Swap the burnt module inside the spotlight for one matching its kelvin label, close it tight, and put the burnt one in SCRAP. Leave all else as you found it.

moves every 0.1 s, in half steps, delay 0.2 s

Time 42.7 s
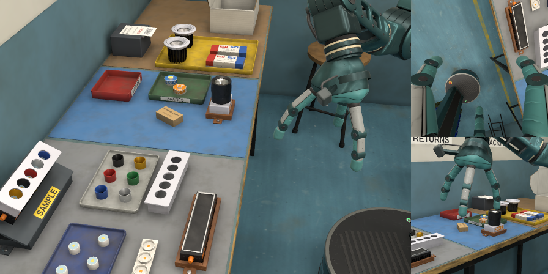C536 R556626424489599494453500588148t500416653i573542653m427542653e602598478

hold
R500494500
R500480500e500482500
R500464500e500464500
R500454500e500454500
R502460500e502458500
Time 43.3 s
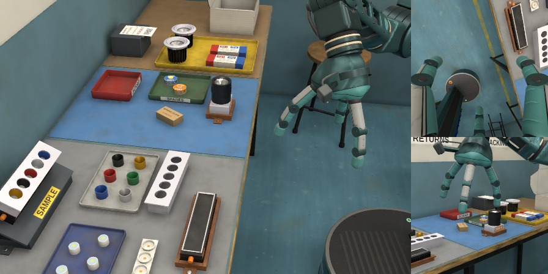C536 R556623424489599494453500588148t500416653i573542653m427542653e602597478

R500470500e502468502
hold
hold
hold
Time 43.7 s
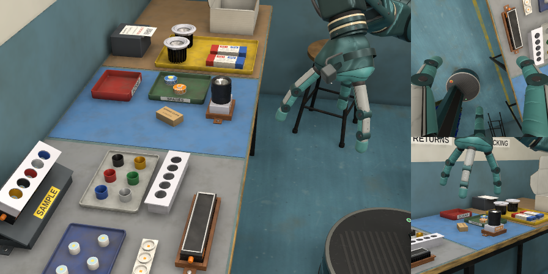C536 R556615424489599494453500588148t500416653i573542653m427542653e602588478

hold
hold
B502500500
B513500500
B528500500
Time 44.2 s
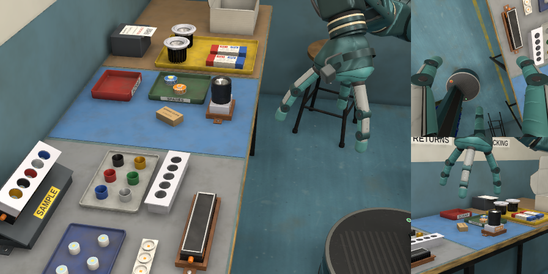C536 R556616424489599494453500588148t500416653i573542653m427542653e602588478

B541500501
B545500501
B539500501
B523500500
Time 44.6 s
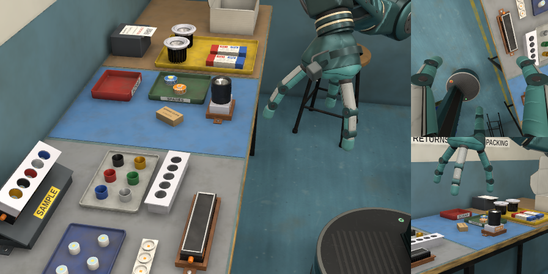C536 R548615424488599494453500588148t500416653i573542653m427542653e592588478

hold
R522490500
hold
hold
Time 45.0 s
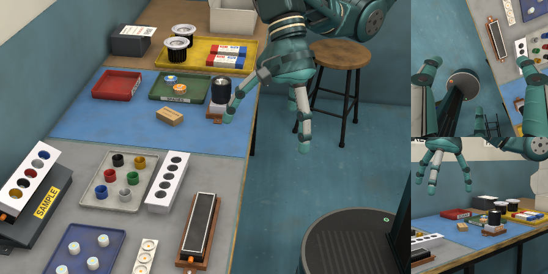C536 R532617424490599494453501588148t500416653i573542653m427542653e581588478

hold
hold
hold
hold
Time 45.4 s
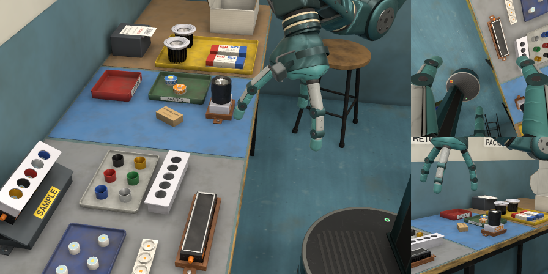C536 R537615424488599494453500588148t500416653i573542653m427542653e582588478

hold
hold
R494506518498508500500t500503500i497498500m503498500
R490512537496518502500t500509500i493496500m507496500
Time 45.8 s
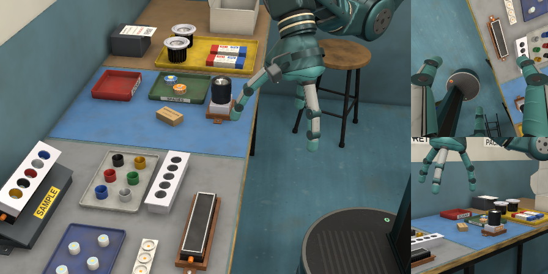C536 R536615424489599494453500588148t500416653i573542653m427542653e582588478

R490516557494526503500t500512500i490494500m510494500
R491518569491532505500t500510500i491495500m509495500
R492520576491536505500t500507500i491495500m509495500
R490520577491536505500t500505500i491495500m509495500
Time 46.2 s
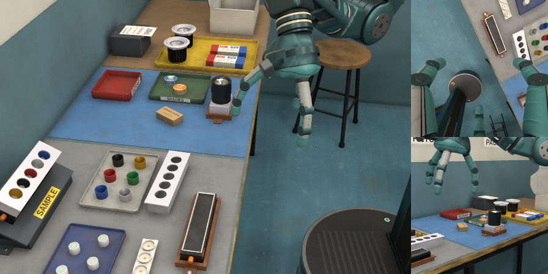C536 R534617431487599493463502593135t500424653i566538653m434538653e584593483

R486520577491536505500t500505500i491495500m509495500
R486522575493536505500t500506500i491495500m509495500
R488522575493536505500t500507500i490495500m510495500
R490522575491536505500t500508500i490494500m510494500
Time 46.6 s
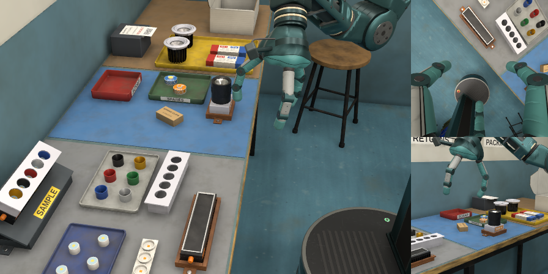C536 R532621447481598490488508599112t500433653i555532653m445532653e591601495

R490520577491536505500t500508500i496498500m504498500
R488520577491536505500t500508500i496498500m504498500
R486520575493536505500t500508500
R486522575493536505500t500499499i496497499m504497499
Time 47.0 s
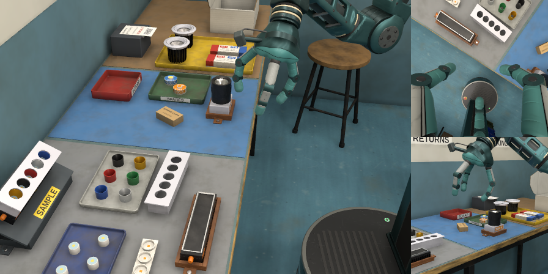C536 R530626463475596490514514598090t500442653i544526653m456526653e600607504

R488522575491536505500t500512498i479488495m520488495
R490522575491536505500t500504500i499500500m501500500
R490520575493536507500t500514499i490494498m510494498
R488520575493536507500t500498501i510506502m490506502
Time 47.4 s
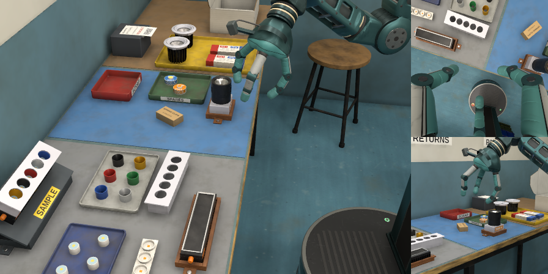C536 R527630479469595491538521590075t500449652i537522652m462522652e609610510

R488522575491536505500m493504501
R488522575491536505500
R488522575493538505500
R488520575493538505500
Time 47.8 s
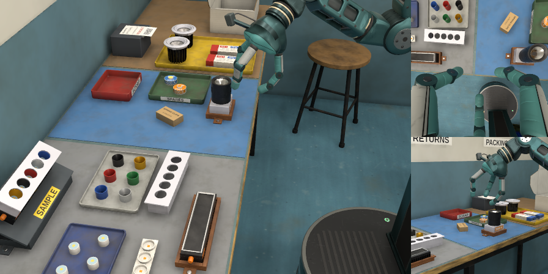C536 R525635495463593494559528576073t500454653i538522652m462522652e617612514

R488520575491536505500
R488522575491536505500
R488522575493536505500
R489522573493536505500
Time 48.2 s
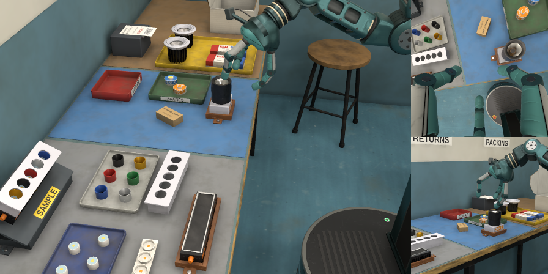C536 R522639511459591499576534556079t500452653i542524653m459524652e622613515

R489520571493536505500
R489518569493534505500
R490514555494526503500
R494510540496518504500
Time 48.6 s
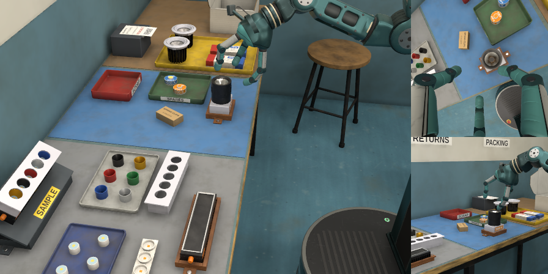C536 R520643526456590505586540532079t500452653i542524653m459524652e623613516

R496506520500510502500
hold
hold
hold
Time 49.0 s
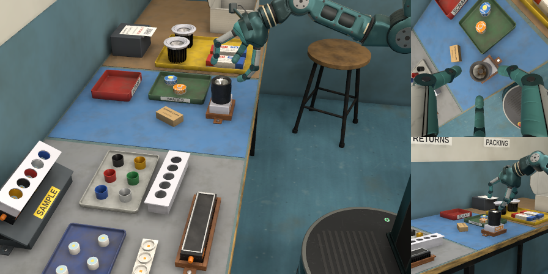C536 R519646535455589508588543518079t500452653i542524653m459524652e623613516

hold
hold
hold
R494502499499502492500t500505500i496497500m504497500
R488504501498502484500
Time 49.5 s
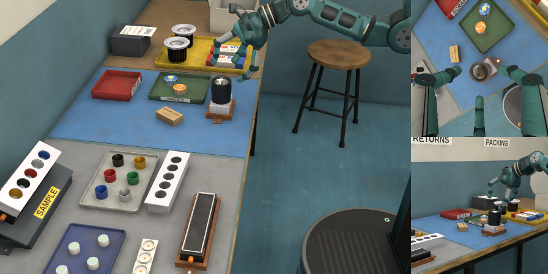C536 R518646535455589509589543518079t500452653i542524653m459524652e623613516

R482506500494504475500t500505500i496497500
R480510500495506471500t500501500i499499500m501499500
R480512500495506467500t500509498i490494498m510494498
R482512502495506465500t500502500i498499500m502499500
